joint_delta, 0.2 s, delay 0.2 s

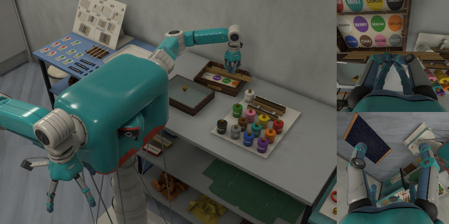R joints 8 147 3 85 -33 103 92, 309 -459 1306, 0 0 -100, 0 100 0, 126, tips 0 -73 123, 72 0 123, 0 72 123, -72 0 123. L joints -45 64 54 94 -103 100 22, 121 717 935, 0 0 -100, 64 77 0, 3, tips 0 8 122, 9 0 123, 0 -8 123, -8 0 122. Torso joints 453. Base. Camera 916 -810 2109, -48 59 -65, 80 60 -3

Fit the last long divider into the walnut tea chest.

R500500500499500500500500i500500500r500500500 L439435548468486479406497t500474479i464500466m500536465r535500467 B500500500
